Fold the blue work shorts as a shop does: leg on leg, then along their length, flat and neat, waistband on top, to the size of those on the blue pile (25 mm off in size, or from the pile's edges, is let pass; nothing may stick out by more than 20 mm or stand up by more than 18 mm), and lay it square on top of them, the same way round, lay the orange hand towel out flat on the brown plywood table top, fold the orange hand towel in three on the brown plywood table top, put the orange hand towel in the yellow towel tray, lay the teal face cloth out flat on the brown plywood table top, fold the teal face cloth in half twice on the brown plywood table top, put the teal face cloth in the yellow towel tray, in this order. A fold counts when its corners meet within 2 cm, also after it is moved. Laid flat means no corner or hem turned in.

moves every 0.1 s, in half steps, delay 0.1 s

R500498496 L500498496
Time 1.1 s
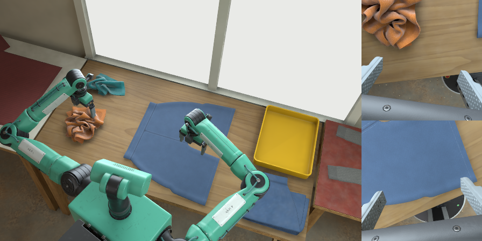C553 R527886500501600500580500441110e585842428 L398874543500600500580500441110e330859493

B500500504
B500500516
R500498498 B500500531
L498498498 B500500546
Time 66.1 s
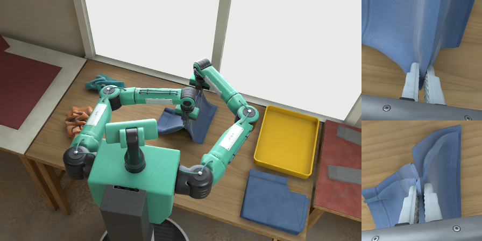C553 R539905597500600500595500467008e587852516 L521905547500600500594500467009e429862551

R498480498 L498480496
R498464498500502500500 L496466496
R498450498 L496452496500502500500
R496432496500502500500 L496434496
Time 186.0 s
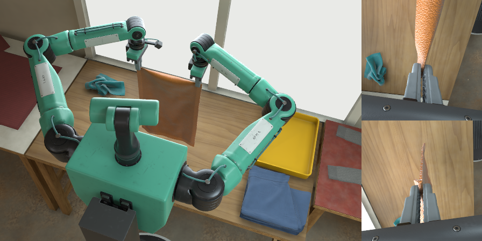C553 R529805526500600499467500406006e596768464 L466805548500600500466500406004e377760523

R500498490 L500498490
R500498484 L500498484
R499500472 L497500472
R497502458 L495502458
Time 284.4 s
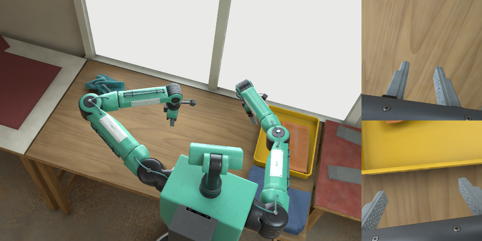C553 R618919573545588486475498403104e621857492 L504892540500600500484500401037e415835516

R502498496
R504498496 L504496496
hold
hold
hold
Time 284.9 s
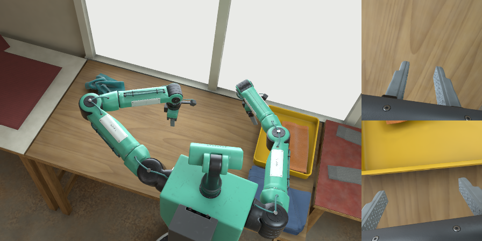C553 R618919573545588486475498403104e621857492 L505891540500600500484500401037e415835516

R502496496502502500500
R504492494504506502497
R508488492506510504500
R512484492508516506497
R518478489510520508500
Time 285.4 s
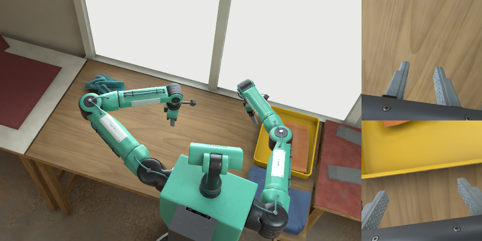C553 R620918572542590487468501405099e625855491 L505891540500600500484500401037e415835516

R522474487512524510497
R526474487512528512500
R524478487514528512497
R524482487514526512500
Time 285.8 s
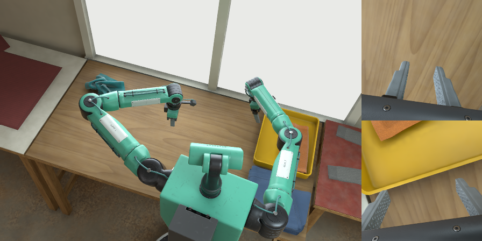C553 R624913570532594488451506413093e635853487 L505891540500600500484500401037e415835516

R526484487514526512497
R528488487512528512500
R530490487512528512497
R530496485510528510500
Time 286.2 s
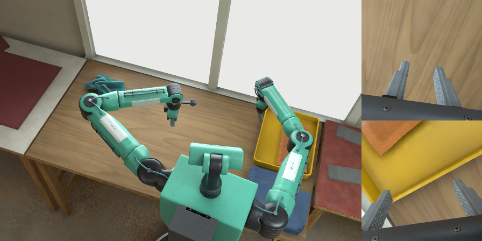C553 R630910569522597492434509426087e645852483 L505891540500600500484500401037e415835516

R532498485508528508500
R534500485506530506500
R536502487506530506495
R538502489506532506500
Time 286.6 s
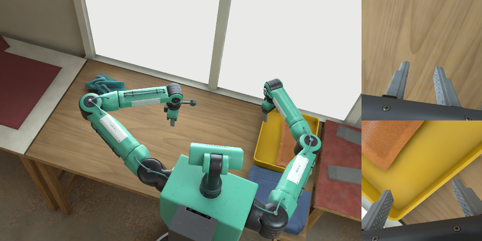C553 R637911566515599494419509443082e652853479 L505891540500600500484500401037e415835516

R540504489506532506497
R540504489506530506500
R542504489506530508497
R544504489506530508500
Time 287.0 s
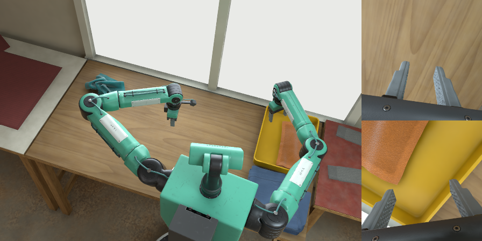C553 R645912565509599495407507463076e658855475 L505891540500600500484500401037e415835516

R546506491506530506497
R546508491504530506500
R546510491504532506497
R546510491506532506500
